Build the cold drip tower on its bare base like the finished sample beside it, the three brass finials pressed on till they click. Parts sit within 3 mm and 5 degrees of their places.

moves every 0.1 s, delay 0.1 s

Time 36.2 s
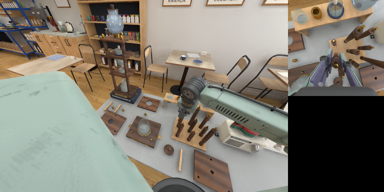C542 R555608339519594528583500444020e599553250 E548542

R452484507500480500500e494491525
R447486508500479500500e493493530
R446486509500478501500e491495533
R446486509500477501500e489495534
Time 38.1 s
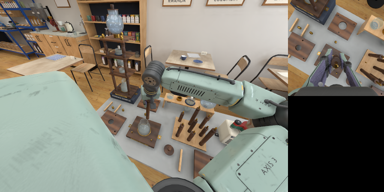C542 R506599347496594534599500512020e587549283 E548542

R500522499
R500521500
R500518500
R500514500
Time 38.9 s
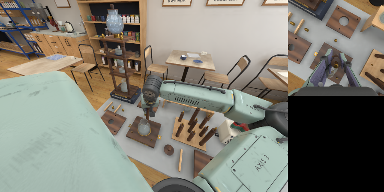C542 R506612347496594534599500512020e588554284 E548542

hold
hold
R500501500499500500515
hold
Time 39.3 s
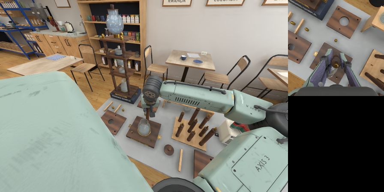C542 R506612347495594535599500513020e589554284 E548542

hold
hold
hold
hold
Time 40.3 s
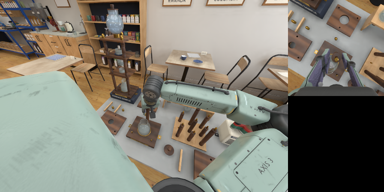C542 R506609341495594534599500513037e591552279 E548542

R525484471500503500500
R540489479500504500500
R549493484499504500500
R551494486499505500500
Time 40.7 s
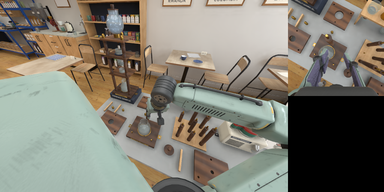C542 R516603331496594535600500509045e596553265 E548542

R551493486499505500500e511516445
R552493486500505499500e507514445
R551493486500505499500
R551494486500505499500
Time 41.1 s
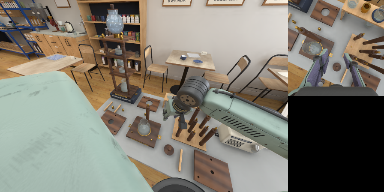C542 R539600324499594535600500502045e602563237 E548542

R551494487499505500500
R550493487499505500500
R550493486500505500500e493510464
R551493485500506499500
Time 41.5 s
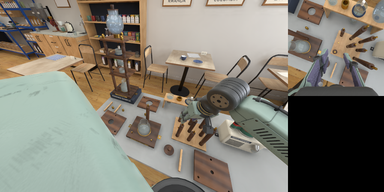C542 R557597319500594534600501496045e601569225 E548542

R550494486500505499500
R548495487500505499500
R541497489500504499500
R529498492499503499500
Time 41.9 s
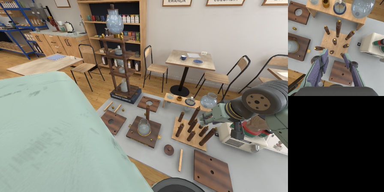C542 R580595313503594535599501489045e597574210 E548542

R515499496e498498495
R505499499e499496497
hold
hold
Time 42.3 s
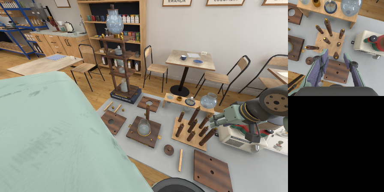C542 R586594311504594534599500487045e597574209 E548542

hold
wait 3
R499500500
hold
hold
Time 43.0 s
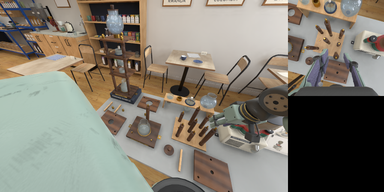C542 R586594311505594534599500487045e597573209 E548542

hold
R500510501500500500491
R500520502
R500528502
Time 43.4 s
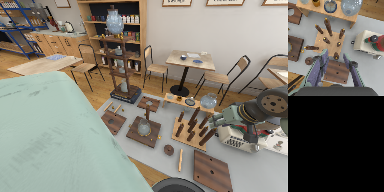C542 R585598312505594534599500487039e597576209 E548542

R500531501
R500531500e497518493
R500528499e497516494
R500522499e497512494
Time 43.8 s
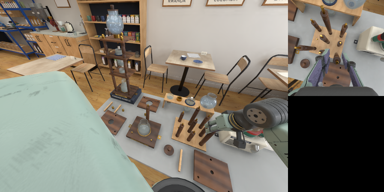C542 R586611312505594534599500487036e596583207 E548542

R499515500500500500478e498508497
R500507500
R500505500
hold
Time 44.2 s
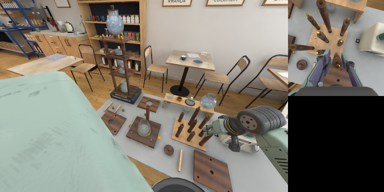C542 R585615312505594534599500487028e595586206 E548542

hold
hold
R500493500
R498486500500499500493
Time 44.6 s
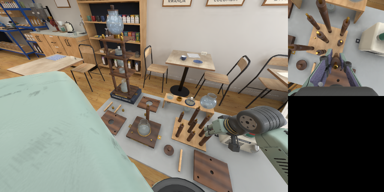C542 R585615312505594534599500487020e595586206 E548542

R489481498500495500500
R476481497500489500500
R461483496500482500504
R451487495500477500500e503496508
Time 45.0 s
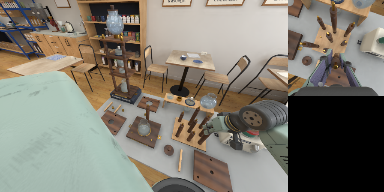C542 R576607311500594534600500501020e597583208 E548542

R446489494500475501500e504497511
R446490494500474501500e506498516
R446490494500474501500e507498523
R445490494500473501500e508495526
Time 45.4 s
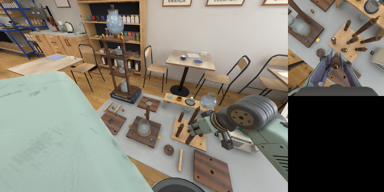C542 R554602308488594532593499536020e599580214 E548542

R445489494500474501500
R445490495500474501500
R445490500500473501500
R447490506500474501500
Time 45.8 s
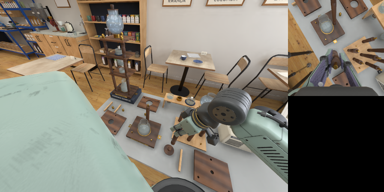C542 R532598307477594526575500567020e602577230 E548542

R448490514500474500500e502482567
R450490520500474500500e497481570
R449490522500473501500e490481572
R450490523500474501500
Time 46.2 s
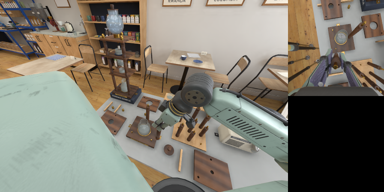C542 R512594313470594515545500589020e601569258 E548542

R450492523500475501500
R451495523501475501500
R451501523501474501500e469496562
R454507521501476500500
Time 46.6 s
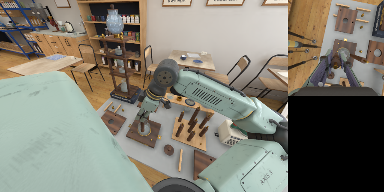C542 R494592322466594504514500599020e593565280 E548542

R463513516500481500500
R474516512501487500500
R486513508501493501500
R494507504500496501500
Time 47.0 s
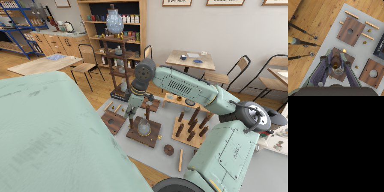C542 R479598328466594496489500599020e581567300 E548542

R498502501
hold
hold
hold
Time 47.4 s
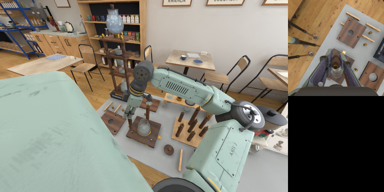C542 R479598328466594495487500599020e580568300 E548542

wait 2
R500508499
R500515497
R500518497e503506497
R500515498
R501513499
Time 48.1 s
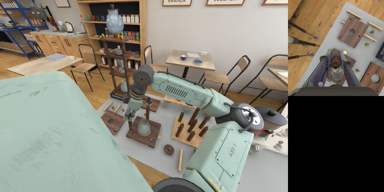C542 R479604327466594495488501599020e582570299 E548542

R500512499
R500511500
R500511500
R500511500
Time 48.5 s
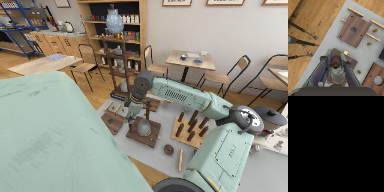C542 R479608327466594495487501599020e582573299 E548542

R500510500
R500506500
hold
hold
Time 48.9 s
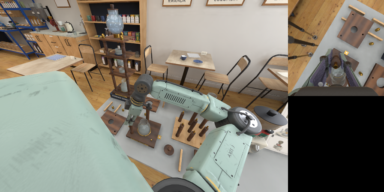C542 R479612327466594495487501599020e582575299 E548542

R500501500501500500515
hold
hold
hold
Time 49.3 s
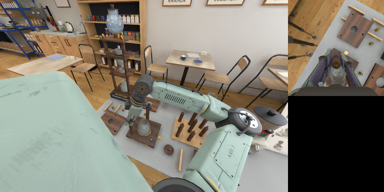C542 R479612327465594496487500599031e582575299 E548542

hold
hold
hold
hold
R514499502
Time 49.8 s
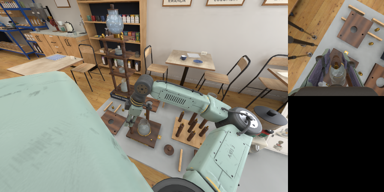C542 R479612327465594496487500599035e582575299 E548542

R529498504500500500510
R541497504500501500500e521505470
R545496503499502500500e523505466
R550493499499507499500e524504459
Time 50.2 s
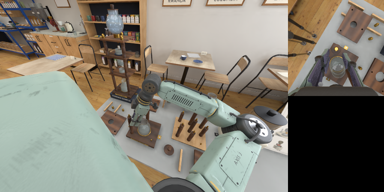C542 R491612328465594496488500599045e590578287 E548542

R553491495500511499500e525503452
R556489492500513499500e523500447
R555489491500514500500e519501445
R554489493500514500500
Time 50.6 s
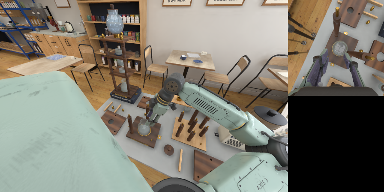C542 R513607326465594501503500600045e600579266 E548542

R555489495500514500500
R556489500499514499500
R556489505499514499500e504498468
R555489512500514499500e502493476
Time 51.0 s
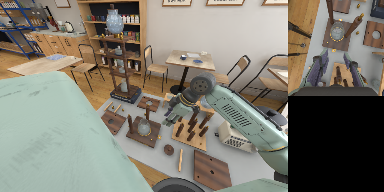C542 R536603325466594508523500597045e603580249 E548542

R552489517500514499500
R550489522500514499500
R550489526500514500500e500490502
R550490529500514500500e500488506
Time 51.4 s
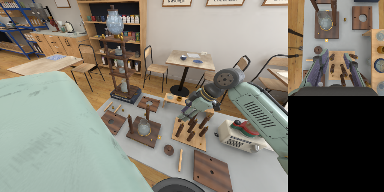C542 R557599332468594514542500591045e603578245 E548542

R548491529500514499500e499487510
R543493526500513499500e499490509
R538494523500511499500
R522497514501506499500
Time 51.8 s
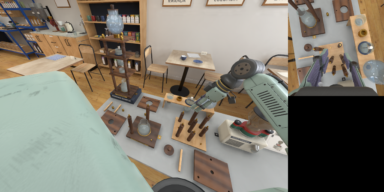C542 R576595343471594519558501581045e603573249 E548542

R508499506501503499500
hold
hold
hold
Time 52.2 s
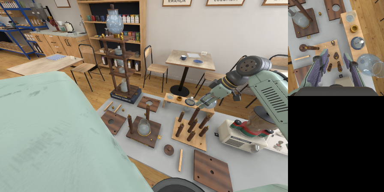C542 R580594345472594521561500579045e603573250 E548542

R500506502
R501514503500500500491
R501523503
R500529502e501514497
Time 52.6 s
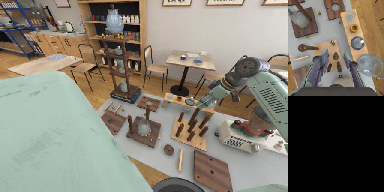C542 R580598346473594521561500579043e603576250 E548542

R500533500e500516495
R500533500e500518495
R500528500e500514495
R500520500500500500478e500509496
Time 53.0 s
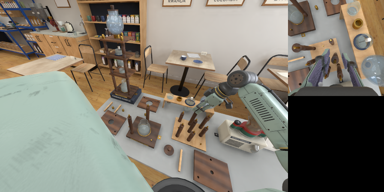C542 R580611346473594521561500579036e603583248 E548542

R500509500e500504498
R500504500e499504500
hold
hold
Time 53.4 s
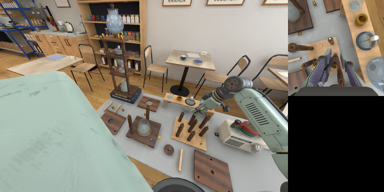C542 R580615346472594521561500579021e603585247 E548542

hold
R500494500
R498487499500499500493
R490482495500495500500
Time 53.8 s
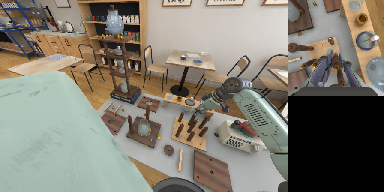C542 R580614346472594521561500579020e603584247 E548542

R478482491500491500504
R465486485500486500500e500494501
R456490481500481500500e500496502
R452492479500479500500e499499505
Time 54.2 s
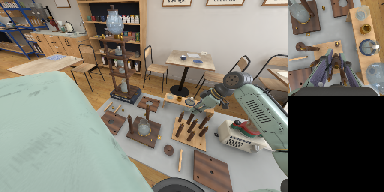C542 R570608341470594517549500587020e603582248 E548542

R451493479500479501500e499500509
R449493478499479501500e499500512
R450493478499479501500e498499516
R450492478500478501500e498499517
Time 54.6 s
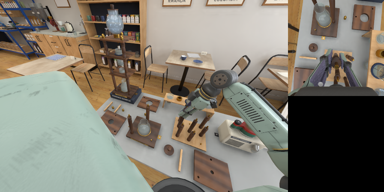C542 R550604333467594507521500598020e602581252 E548542

R450493478500478501500e497496520
R451493479500479501500
R451493479499479501500
R451493479499479501500e491493531
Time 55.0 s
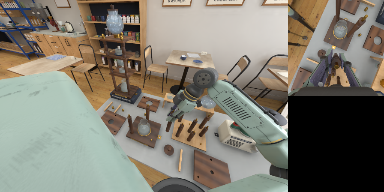C542 R529601324466594497491500600020e601580262 E548542

R454493480500480500500
R463494484500484500500
R473496488500489501500
R485498494499494501500
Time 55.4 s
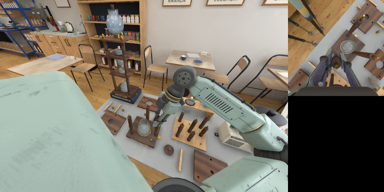C542 R513599316468594488466500594020e597576273 E548542

R493499497500497501500
R498499499
hold
hold
